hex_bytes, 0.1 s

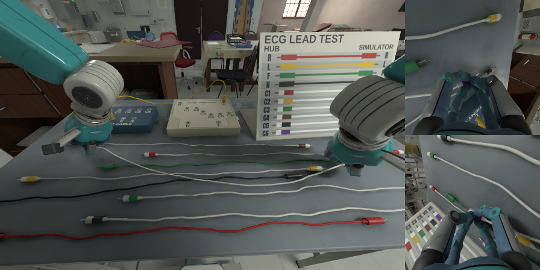R 360 264 206, 58 79 19, -76 44 48, 2, tips 0 -3 121, 12 0 122, 0 13 121, -5 0 122. L -315 264 261, -60 79 11, -68 -44 -58, 2, tips 0 3 120, 13 0 122, 0 -12 121, -5 0 123. Base. Head -2 41. Camera 1149, 0 66 75, 100 0 0

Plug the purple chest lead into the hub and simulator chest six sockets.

7877E8761800800800FFF8007DE8318328008408008348407D880084178B803758800800800FFF80081A8268338008338007CD8337CD800840800800800800800
